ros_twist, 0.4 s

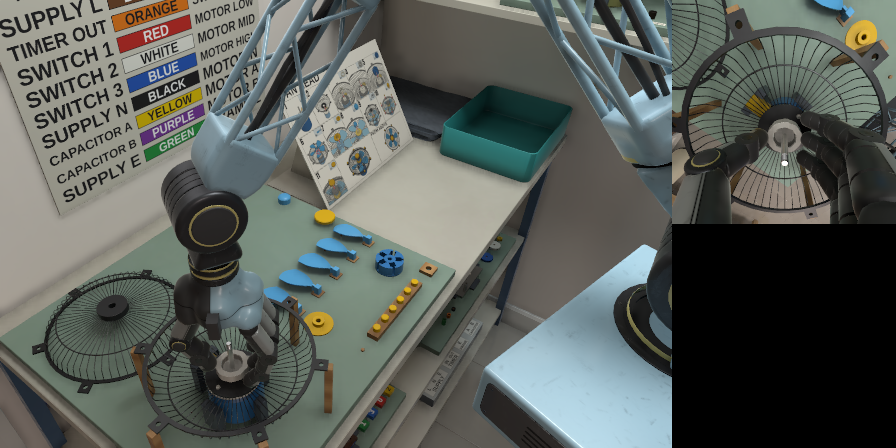R 462 405 130, 0 0 -100, -57 -82 0, 43, tips 0 -33 176, 30 30 178, 0 33 178, -30 30 178. Base. Camera -1 584 763, 61 -49 -63, -61 -79 2

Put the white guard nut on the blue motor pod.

twist: {linear: {x: 0.000, y: 0.000, z: -0.015}, angular: {x: 0.00, y: 0.00, z: -0.44}}
gripper: {position: 0.028}
thumb: {thumb_x: 0.000, thumb_y: 0.003, thumb_z: -0.002}
index: {index_x: 0.000, index_y: -0.003, index_z: 0.000}
middle: {middle_x: 0.000, middle_y: 0.000, middle_z: 0.000}
ring: {ring_x: 0.000, ring_y: 0.000, ring_z: 0.000}
cmd_vel: {linear: {x: 0.000, y: 0.000}, angular: {z: 0.000}}
